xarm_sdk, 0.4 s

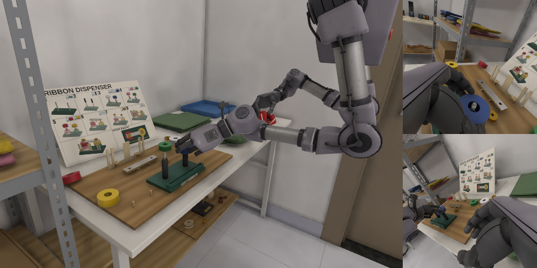R 271 -42 175, -30 81 -50, 94 34 0, 29, tips 15 25 125, 22 69 126, 5 69 125, -13 70 122, -33 70 109. L 397 340 108, 75 -10 -66, -17 -98 -4, 52, tips 15 -13 124, 23 -80 125, 5 -79 125, -12 -43 56, -28 -40 51. Base. Camera -67 932 437, 52 -77 -35, -82 -57 3
right.set_servo_cartesian([270.9, -42.1, 174.6, 179.8, -60.1, 110.2])
right.set_gripper_position(260)
right.move_thumb(14.9, 24.8, 124.7)
right.move_index(22.4, 69.1, 125.5)
right.move_middle(5.0, 69.2, 125.1)
right.move_ring(-12.8, 70.0, 121.8)
right.move_little(-32.9, 70.2, 109.3)
left.set_servo_cartesian([397.2, 339.6, 108.0, -176.5, -48.7, -12.5])
left.set_gripper_position(459)
left.move_thumb(14.7, -12.7, 124.2)
left.move_index(23.5, -79.7, 125.3)
left.move_middle(5.0, -79.3, 125.4)
left.move_ring(-11.7, -42.6, 55.9)
left.move_little(-27.7, -40.1, 50.8)
base.move(0.0, 0.0, 0.0)

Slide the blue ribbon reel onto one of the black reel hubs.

right.set_servo_cartesian([270.5, -42.1, 174.5, 179.8, -60.1, 110.2])
right.move_thumb(14.8, 24.7, 125.1)
right.move_index(22.2, 69.3, 125.5)
right.move_middle(5.0, 68.4, 124.8)
right.move_ring(-13.2, 70.1, 121.8)
right.move_little(-33.1, 70.7, 109.2)
left.set_servo_cartesian([396.9, 340.0, 61.8, -176.6, -48.7, -12.4])
left.set_gripper_position(326)
left.move_thumb(16.1, -25.4, 123.3)
left.move_index(22.6, -73.0, 124.5)
left.move_middle(5.0, -71.5, 123.5)
left.move_ring(-11.6, -42.6, 55.8)
left.move_little(-27.5, -40.2, 50.7)
base.move(0.0, -0.1, 0.0)
